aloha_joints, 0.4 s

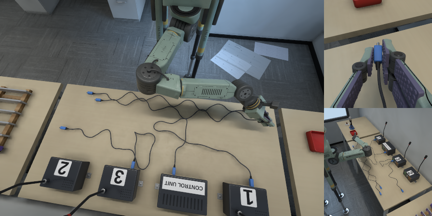R joints 23 97 -93 122 -121 38 46, 612 439 844, 25 77 -59, 95 -31 0, 13. Torso joints 566. Base. Camera 867 -8 1495, -37 -7 -93, -13 99 -2
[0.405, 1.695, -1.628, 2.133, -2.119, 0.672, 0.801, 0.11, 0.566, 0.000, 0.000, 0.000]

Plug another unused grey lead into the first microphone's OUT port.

[0.445, 1.667, -1.586, 2.152, -2.287, 0.900, 1.072, 0.00, 0.568, 0.000, 0.000, 0.000]
